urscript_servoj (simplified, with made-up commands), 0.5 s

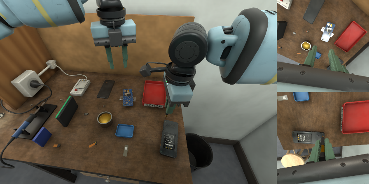R joints 140 22 -97 102 103 -85 159, 489 -55 96, 0 1 -100, 99 15 0, 12. L joints 143 25 -88 82 104 -101 79, 567 122 196, 0 0 -100, 35 -94 0, 32. Torso joints 267. Base. Head 8 45. Camera 236 11 410, 70 10 -71, 14 -99 0
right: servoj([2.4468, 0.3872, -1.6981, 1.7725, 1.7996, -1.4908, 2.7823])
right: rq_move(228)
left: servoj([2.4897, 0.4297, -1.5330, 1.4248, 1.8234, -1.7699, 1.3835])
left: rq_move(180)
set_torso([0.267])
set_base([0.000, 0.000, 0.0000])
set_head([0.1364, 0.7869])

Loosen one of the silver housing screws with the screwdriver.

right: servoj([2.4354, 0.3889, -1.7352, 1.7844, 1.7798, -1.4506, 2.7848])
right: rq_move(255)
